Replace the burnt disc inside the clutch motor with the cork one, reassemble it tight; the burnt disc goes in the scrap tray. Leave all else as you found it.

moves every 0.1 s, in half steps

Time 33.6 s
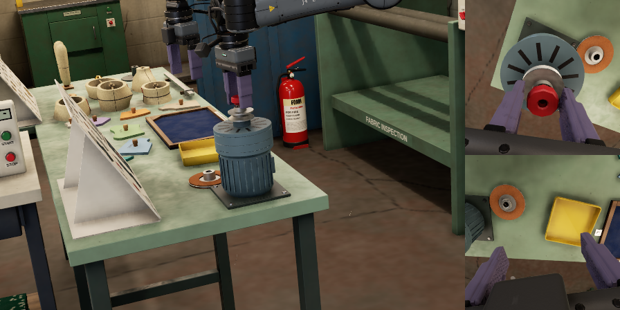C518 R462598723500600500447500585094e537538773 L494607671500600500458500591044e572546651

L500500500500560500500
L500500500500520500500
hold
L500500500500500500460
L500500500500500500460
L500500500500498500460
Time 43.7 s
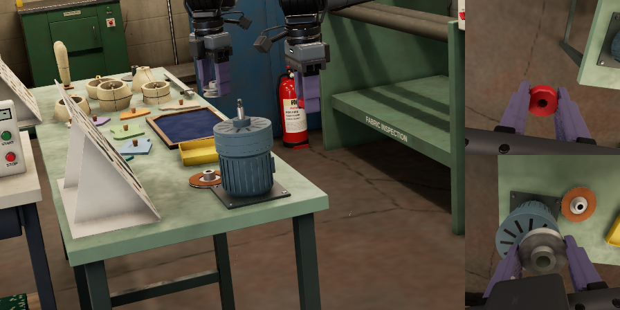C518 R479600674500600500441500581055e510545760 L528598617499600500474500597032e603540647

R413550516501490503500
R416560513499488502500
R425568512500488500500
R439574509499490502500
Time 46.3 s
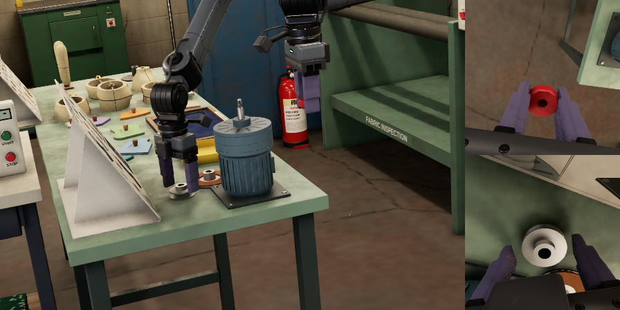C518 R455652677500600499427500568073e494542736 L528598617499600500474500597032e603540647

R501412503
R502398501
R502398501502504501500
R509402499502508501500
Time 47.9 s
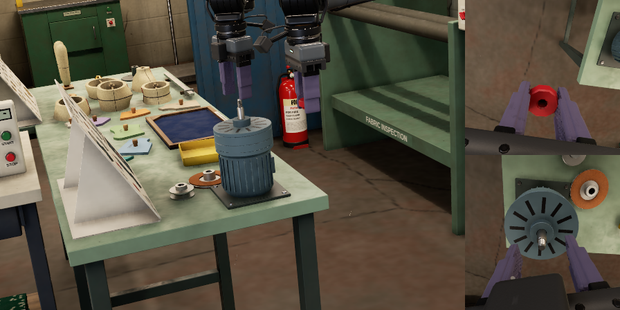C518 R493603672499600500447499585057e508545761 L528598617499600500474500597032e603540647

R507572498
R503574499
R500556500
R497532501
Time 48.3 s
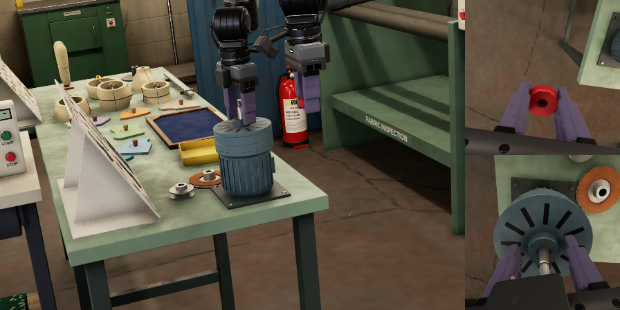C518 R494617672500600500447499585057e510545759 L528598617499600500474500597032e603540647

R500514500
hold
hold
R499498502500500500460
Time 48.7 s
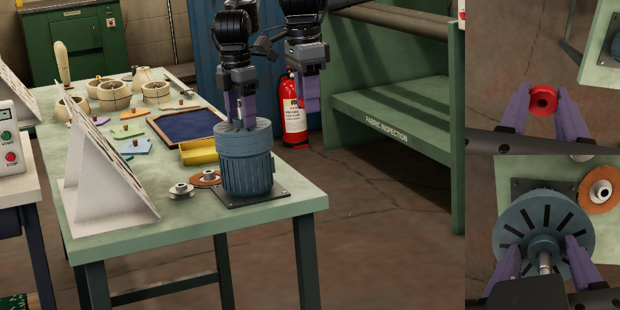C518 R494618671499600500447500585057e510545759 L528598617499600500474500597032e603540647

R499500502500500500460
R500500500500500500460
R500500500500500500460
R500500500500500500462
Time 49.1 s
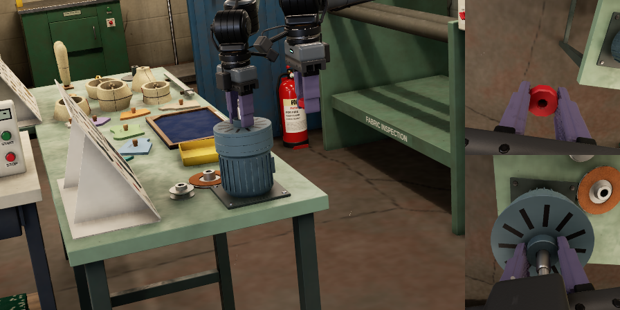C518 R494618672499600500447500585038e510545759 L528598617499600500474500597032e603540647

hold
hold
hold
hold
hold
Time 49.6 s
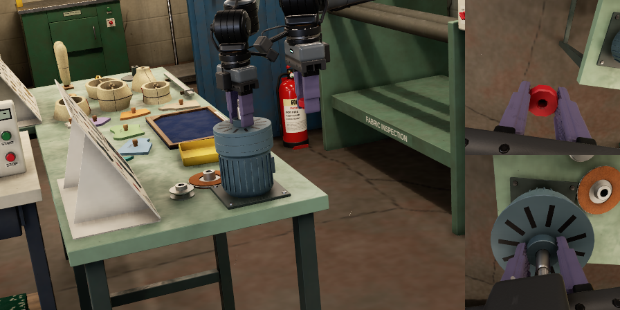C518 R494618672500600500447500585037e510545759 L528598617499600500474500597032e603540647

R500478500
R500454500
R499432497
R499416497
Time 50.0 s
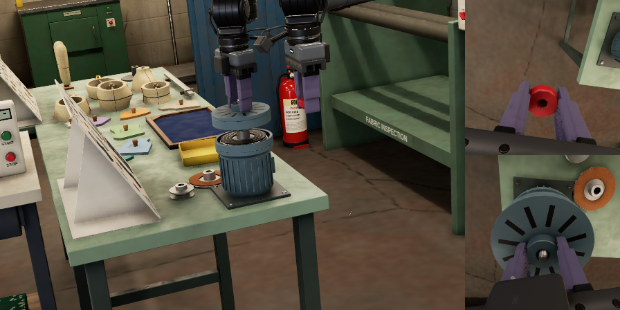C518 R494606672499600500447500585037e509545761 L528598617499600500474500597032e603540647

R500412500
R501422503
R501442513
R504464529e509498527
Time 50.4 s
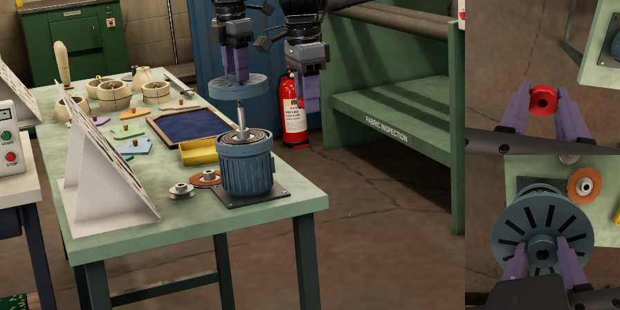C518 R494591674499600500447500585037e506545762 L528598617499600500474500597032e603540647

R507486556e516494553
R510500576e516486577
R511518585e516478587
R513536586e521474587
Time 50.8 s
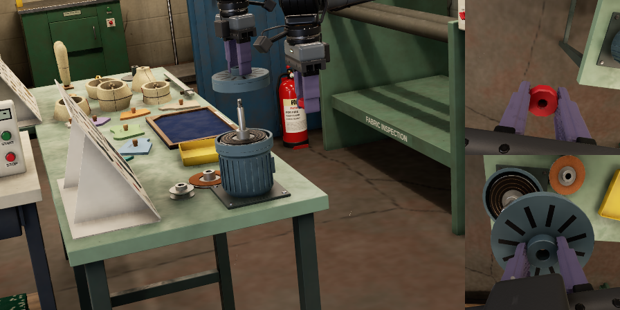C518 R496593691499600500447500585037e510542778 L528598617499600500474500597032e603540647

R513556580e524472577
R509570574e530472563
R508582565
R507590556
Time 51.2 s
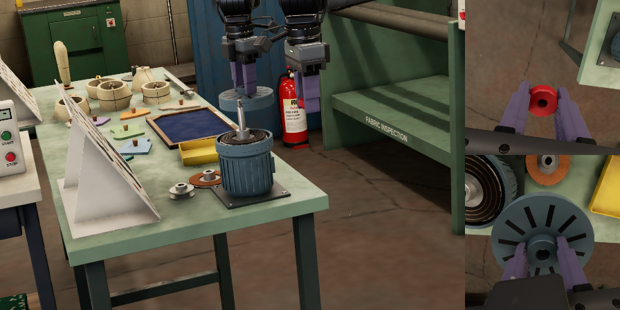C518 R498610706500600500447500585037e516536792 L528598617499600500474500597032e603540647

R507594545e533490510
R504598534e531498492
R504602518e513508477
R499602508e500516466
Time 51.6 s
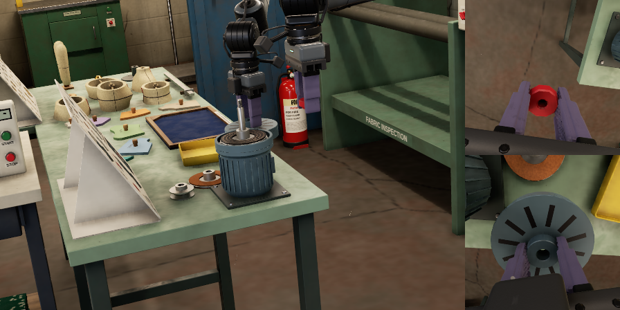C518 R499633713499600500447499585037e521536791 L528598617499600500474500597032e603540647

R499596502e496520460
R500586500e494520459
R500562500e493514467
R500536500
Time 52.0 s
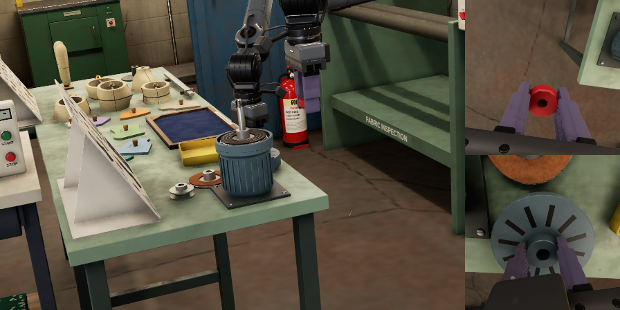C518 R499650713499600500447500585037e520540782 L528598617499600500474500597032e603540647

R500516500
hold
hold
R500500500
R500502500500500500518
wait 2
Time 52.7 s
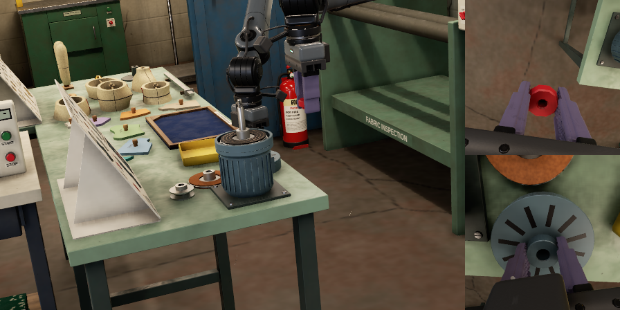C518 R499652713500600500447500585037e520540781 L528598617499600500474500597032e603540647

hold
hold
hold
R500496500
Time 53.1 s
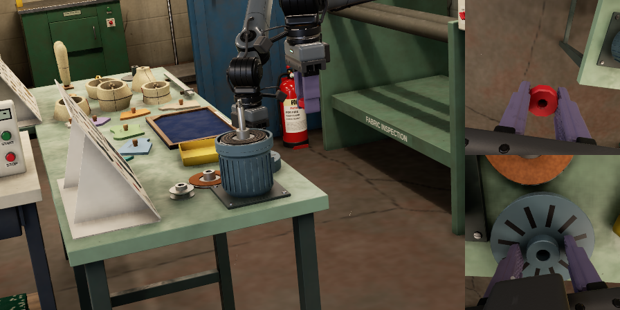C518 R499652713500600500447500585055e520540781 L528598617499600500474500597032e603540647

R500474500
R500450500500500500492
R500428496
R497412484
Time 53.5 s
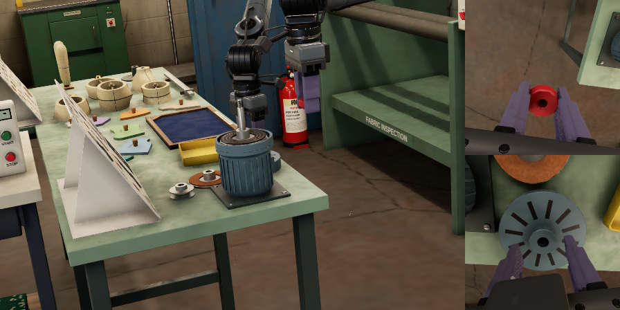C518 R498642712499600500447500585055e521538786 L528598617499600500474500597032e603540647

R496406471
R495408457
R493416446
R492420437
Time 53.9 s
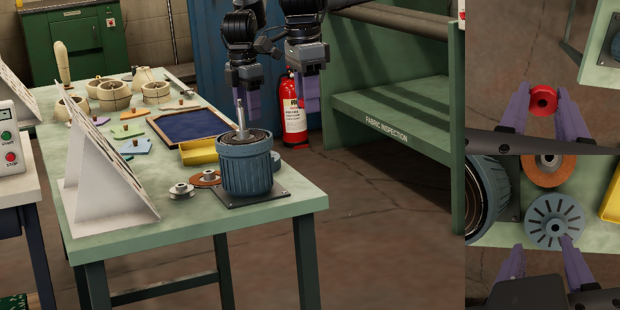C518 R498622704499600500447500585047e518538787 L528598617499600500474500597032e603540647

R491420433
R491422433
R490428430
R489440426
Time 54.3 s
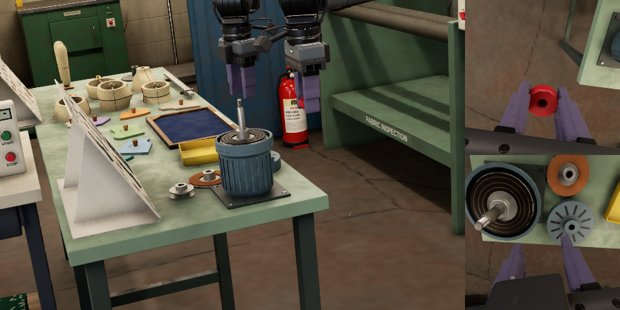C518 R496604689499600500447500585047e510542778 L528598617499600500474500597032e603540647

R492458424
R492478431
R493500446
R494520466
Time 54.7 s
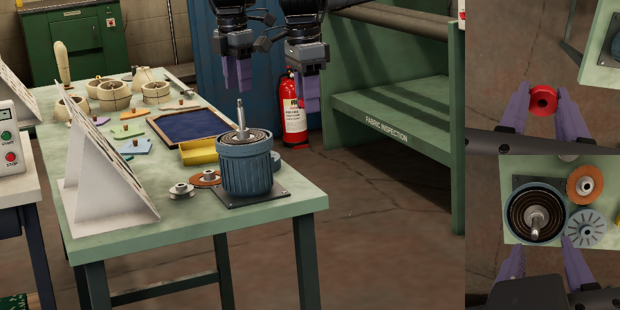C518 R494599674499600500447500585047e507545763 L528598617499600500474500597032e603540647

R497546484
R500570496
R501582498
R500582500
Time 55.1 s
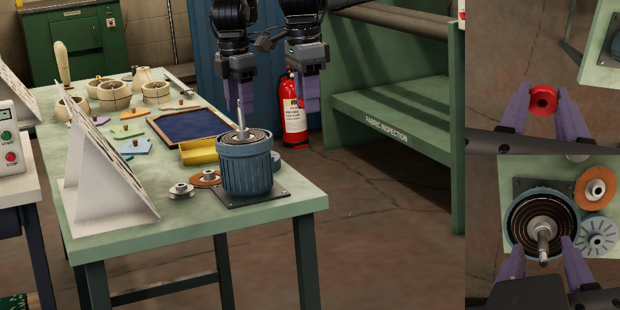C518 R494613672500600500447499585047e510545760 L528598617499600500474500597032e603540647

R500566500
R500544500
R500522500
hold
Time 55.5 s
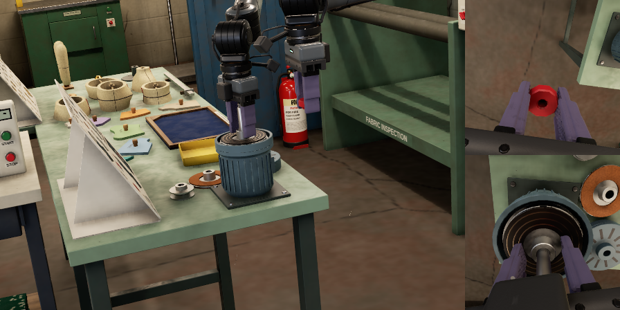C518 R494624672500600500447500585047e511546757 L528598617499600500474500597032e603540647

hold
R500498500500500500460
R500500500500500500460
R500500500500500500460
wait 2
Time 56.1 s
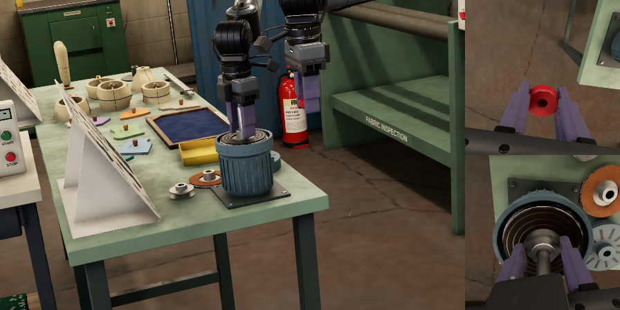C518 R494624672500600500447500585037e511546757 L528598617499600500474500597032e603540647

R500500500500500500463
hold
hold
hold
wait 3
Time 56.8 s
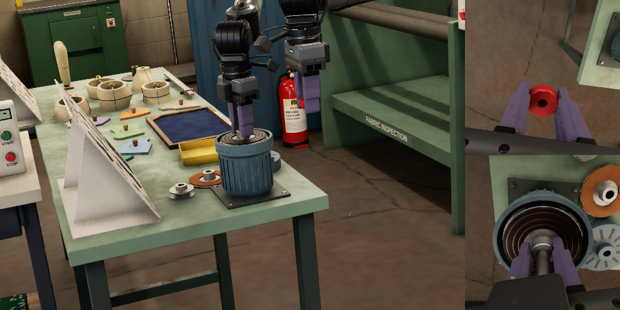C518 R494624672499600500447500585027e511545757 L528598617499600500474500597032e603540647

R500480500
R500456500
R500436500
R500422500
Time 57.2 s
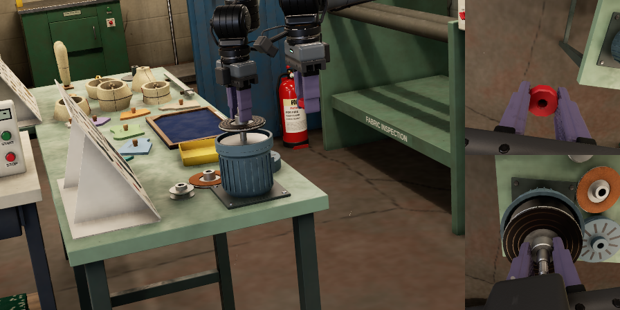C518 R494613672499600500447500585027e510545760 L528598617499600500474500597032e603540647

R500416500
R499418502
R497434507
R494452515
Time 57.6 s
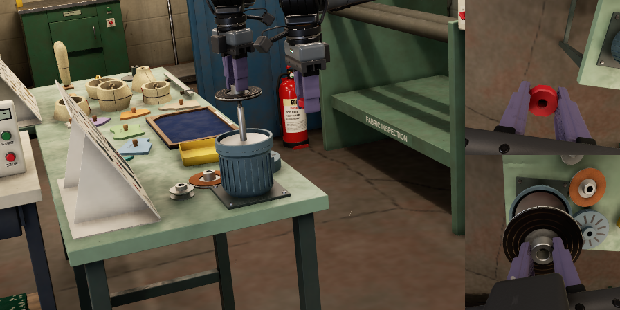C518 R493596673499600500447500585027e507545762 L528598617499600500474500597032e603540647

R489474534
R480494554
R474510576
R469522589
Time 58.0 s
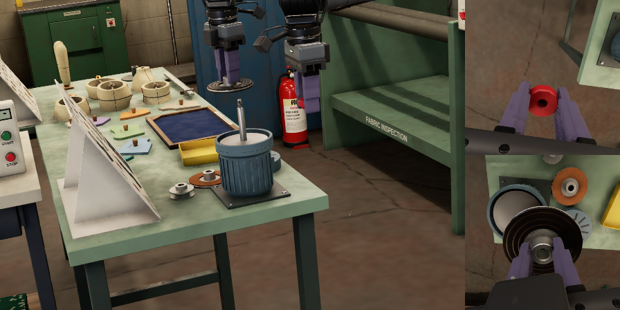C518 R488596686500600500447500585027e509544772 L528598617499600500474500597032e603540647

R468536591
R470548587
R468552584
R468554584
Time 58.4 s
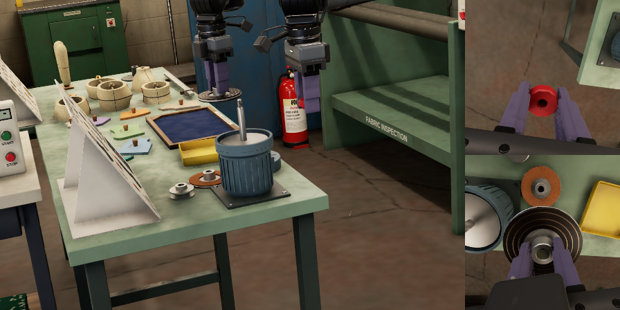C518 R481606706500600500447500585027e523539783 L528598617499600500474500597032e603540647

R469556582
R471556583
R470554585e557488479
R468554584e543492471
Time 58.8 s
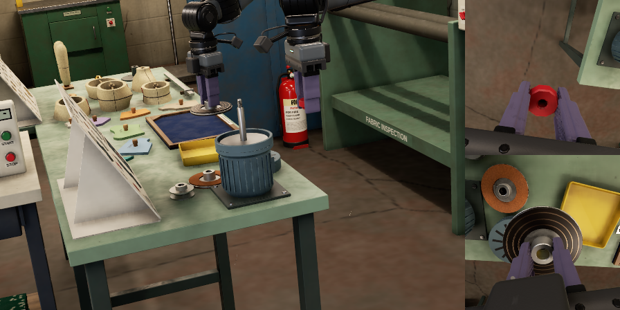C518 R474619725500600500447500585027e538535781 L528598617499600500474500597032e603540647

R468554584e529498468
R474554582e515502471
R475552578e500506478
R475548567e488510487
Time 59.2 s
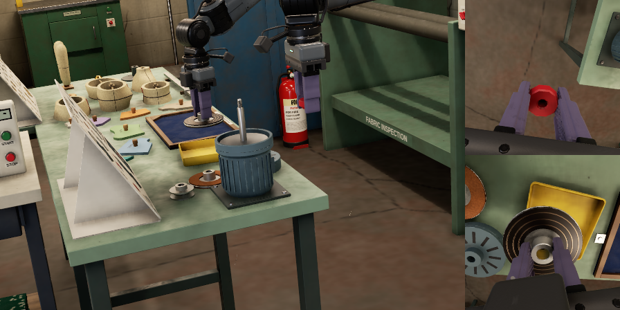C518 R467631742500600500447500585027e542536774 L528598617499600500474500597032e603540647

R480552548e478512496
R489556528
R495554513
R498546506
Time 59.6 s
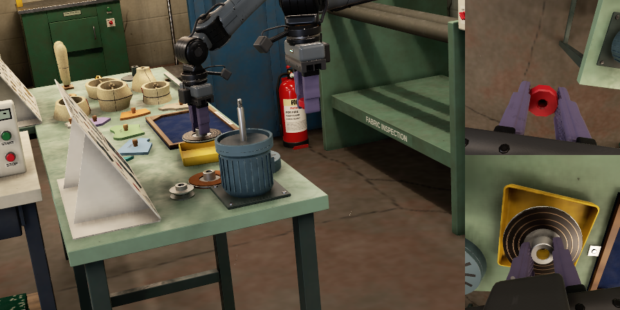C518 R465643748500600500447500585027e537538774 L528598617499600500474500597032e603540646

R500526500
hold
hold
hold
R500522500
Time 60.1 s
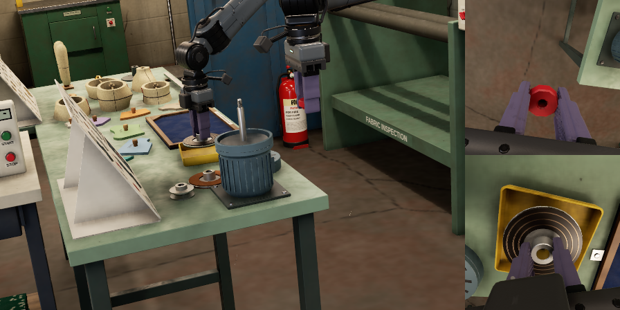C518 R465645748499600500447500585027e535539774 L528598617499600500474500597032e603540646

R500544500
R499542497
R501532498
R500518500
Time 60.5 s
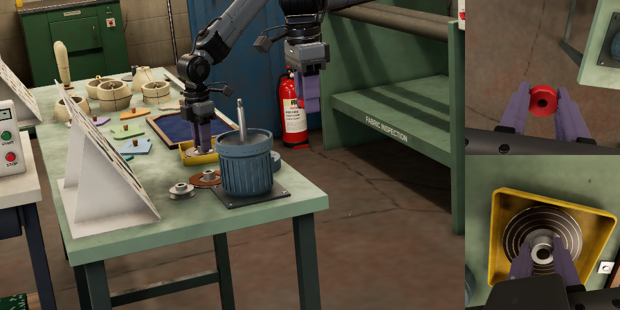C518 R465654748500600500447500585027e530541772 L528598617499600500474500597032e603540646

hold
hold
R500502500500500500518
hold
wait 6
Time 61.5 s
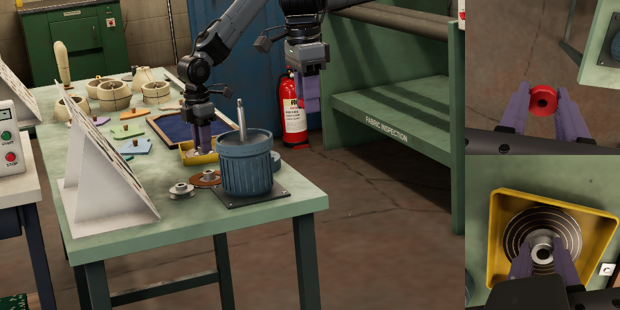C518 R465655748500600500447500585030e530541772 L528598617499600500474500597032e603540646

hold
R500502500
R500496500
R501474498
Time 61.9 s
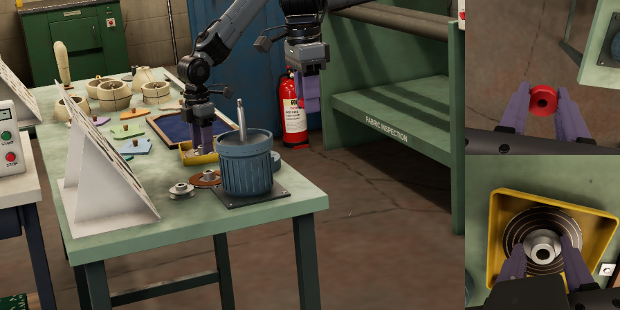C518 R465654748499600500447500585045e530541772 L528598617499600500474500597032e603540646

R501452496
R502444484
R502448467500500500509
R504464444
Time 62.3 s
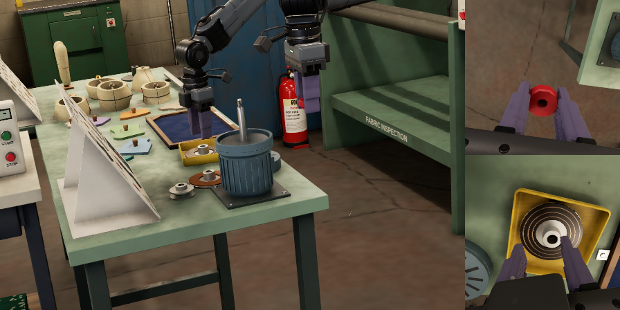C518 R466642742499600500447500585045e535539773 L528598617499600500474500597032e603540646

R507480426
R507490408
R505498395
R507500391
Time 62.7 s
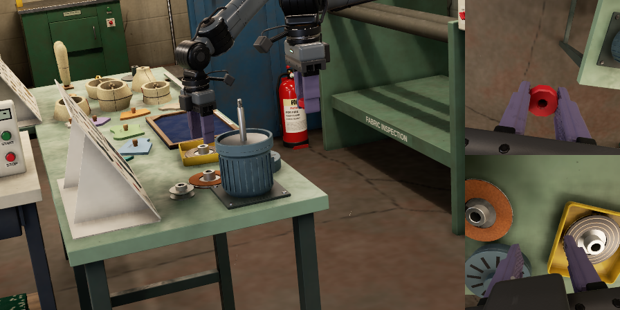C518 R467641721499600500447500585054e531541770 L528598617499600500474500597032e603540646

R507500391
R508504398
R507508408
R505516436
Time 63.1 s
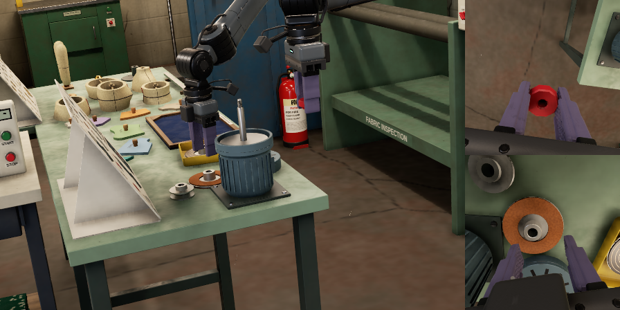C518 R469642700499600500447500585054e523544761 L528598617499600500474500597032e603540646

R503522465
R500516487
hold
R500500500
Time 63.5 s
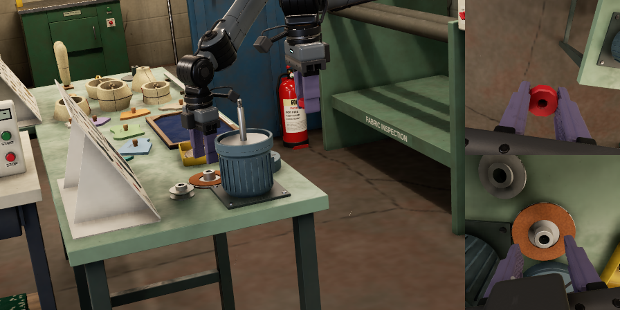C518 R470645697499600500447500585054e520545757 L528598617499600500474500597032e603540646

hold
hold
hold
R501524503500500500492
R504546506
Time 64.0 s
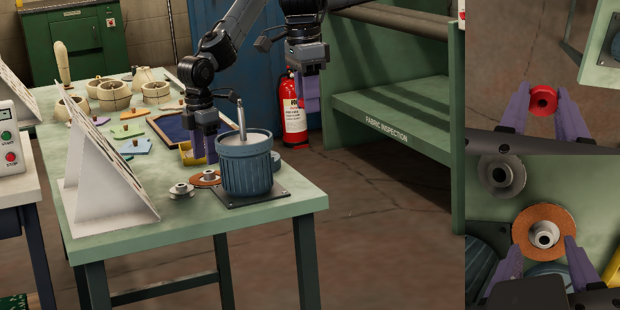C518 R470647697499600500447500585054e520545756 L528598617499600500474500597032e603540646

R503548503
R501540503
R498522499
hold
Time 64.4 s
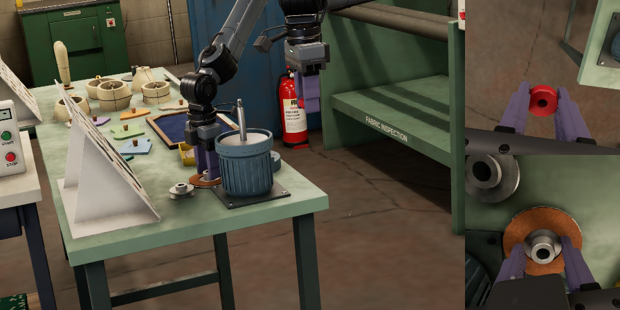C518 R470656698499600500447500585046e517545752 L528598617499600500474500597032e603540646

hold
R502500501500500500460
R502500501500500500460
R500500500500500500468
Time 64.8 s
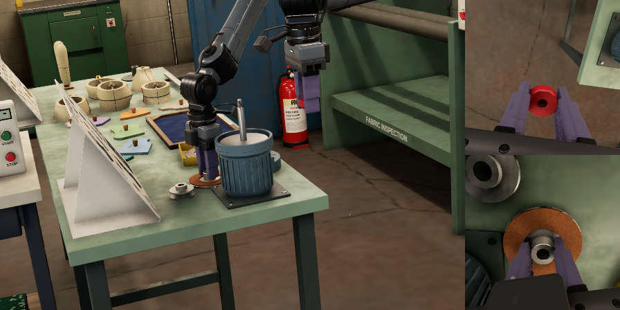C518 R470655698499600500447500585029e517545752 L528598617499600500474500597032e603540646

hold
hold
hold
R500480500
R500456500
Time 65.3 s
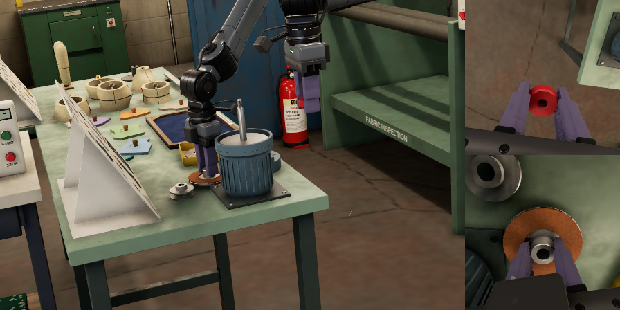C518 R470652698499600500447500585029e518545753 L528598617499600500474500597032e603540646

R500432500
R500414500
R500404500
R500404500
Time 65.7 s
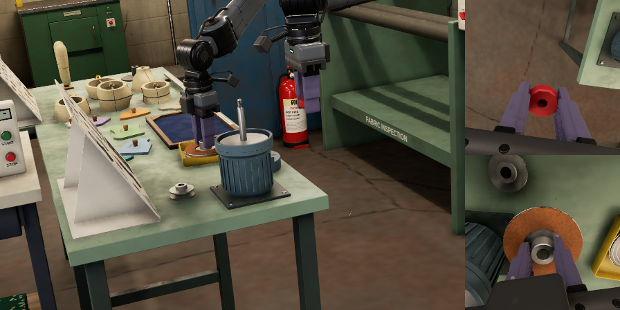C518 R470633698499600500447500585029e523544762 L528598617499600500474500597032e603540646

R503412497
R505422491
R516430480
R527432467
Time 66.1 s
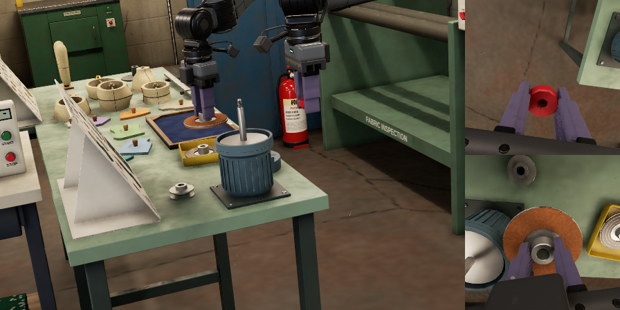C518 R473616695499600500447500585029e521543769 L528598617499600500474500597032e603540646

R534430460
R536428456
R540436451
R546448447
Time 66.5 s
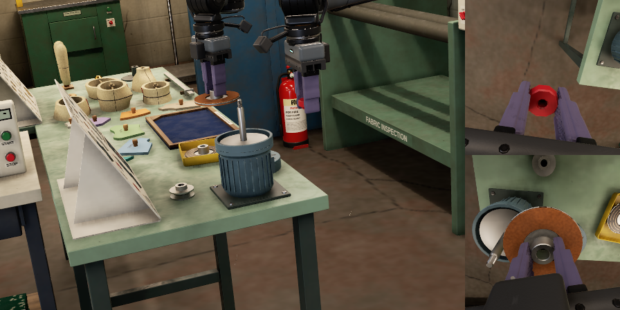C518 R482601685499600500447499585029e510544771 L528598617499600500474500597032e603540646

R550466440
R550480440
R543490448
R531496463
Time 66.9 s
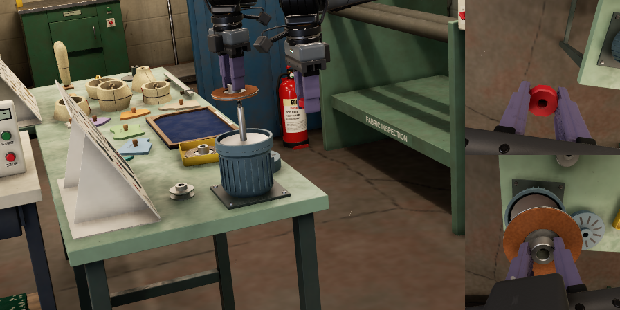C518 R492597673499600500447499585029e503545762 L528598617500600500474500597032e603540646

R516500480
R505500493
hold
hold
R500518500
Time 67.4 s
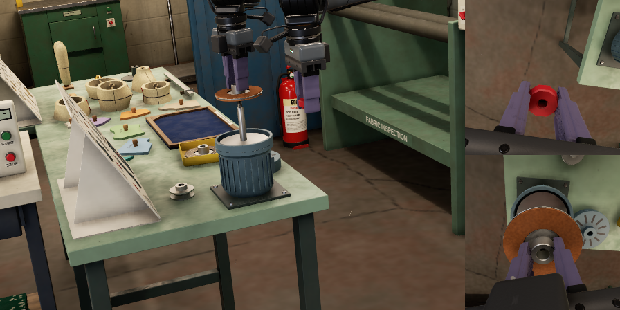C518 R494597672499600500447500585029e503545760 L528598617499600500474500597032e603540646

R500534500
R500534500
R500528500
R500528500
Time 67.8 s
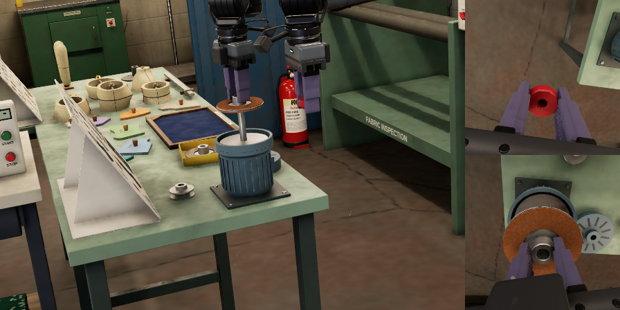C518 R494604672499600500447500585029e506546760 L528598617499600500474500597032e603540646

R500530500
R500540500
R500550500
R500554500498500499500
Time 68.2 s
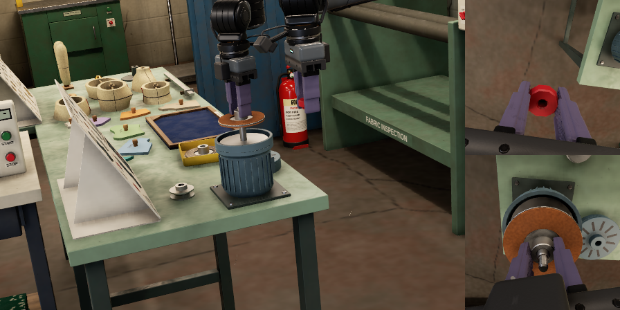C518 R494614672500600500447500585029e511546758 L528598617499600500474500597032e603540646

R500552500
R500542500
R500530500
R500514500
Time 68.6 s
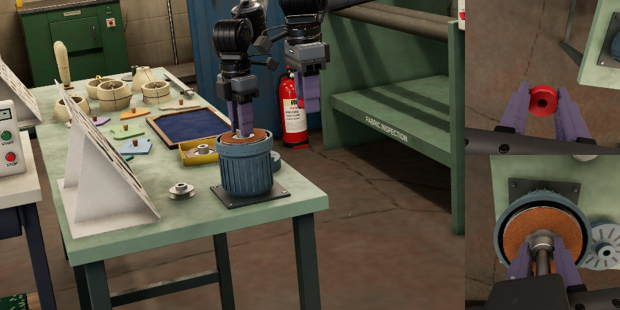C518 R494623672500600500447500585029e515546756 L528598617499600500474500597032e603540646

hold
hold
R500502500500502500516
hold
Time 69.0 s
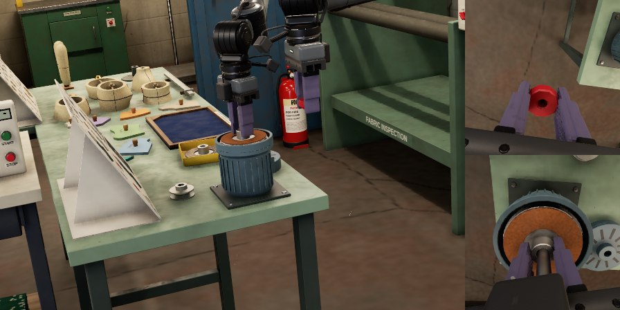C518 R494624671500600500447500585029e515545756 L528598617499600500474500597032e603540647

R500502500500500500500
hold
hold
hold
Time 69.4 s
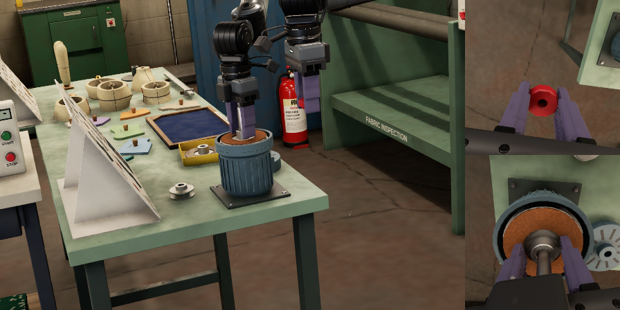C518 R494624671500600500447500585045e515546756 L528598617499600500474500597032e603540646

R499486502
R500462500
R498436499500500500519
R500414500
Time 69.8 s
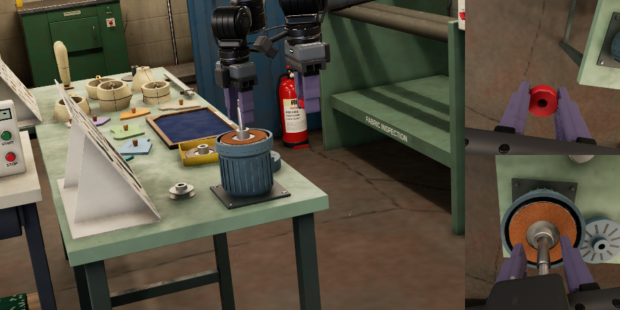C518 R494613671500600499447500585045e512546758 L528598617499600500474500597032e603540646

R501412503
R502426507
R502450518
R504472534
